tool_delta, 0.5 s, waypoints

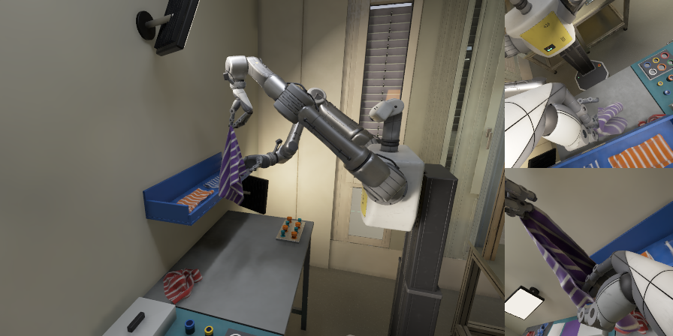R -28 337 1156, -34 21 -92, -94 0 34, 26, tips 15 30 134, 25 72 135, 7 72 135, -11 73 131. L -83 148 1169, -52 85 10, -83 -53 16, 0, tips 17 -45 135, 25 -56 136, 7 -54 137, -11 -51 132. Base. Camera 831, 0 28 96, 100 1 0

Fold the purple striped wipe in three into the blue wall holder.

R502497505487500502499t500500500i500501501m500500500r500500500 L503500499500500500500t502478490i497516493m499509495 B500500500
